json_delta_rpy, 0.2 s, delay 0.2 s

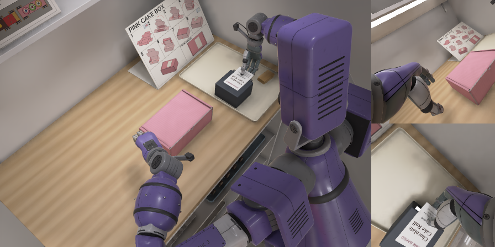R 528 -363 83, -16 69 -70, 2 -71 -71, 9, tips 15 33 124, 21 57 126, 4 56 125, -13 60 121. L 476 215 187, 33 -10 -94, -90 26 -34, 62, tips 15 -8 125, 21 -85 126, 4 -85 125, -13 -86 122. Base. Camera -63 572 1178, 43 -42 -80, -72 -70 -2

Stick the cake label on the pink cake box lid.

{"right": {"position": {"x": -1.0, "y": -2.5, "z": -0.4}, "grip": 0.01, "thumb": {"thumb_x": 0.3, "thumb_y": 1.8, "thumb_z": 0.1}, "middle": {"middle_x": 0.0, "middle_y": 1.7, "middle_z": -1.1}, "ring": {"ring_x": 0.0, "ring_y": -6.5, "ring_z": 0.1}}}
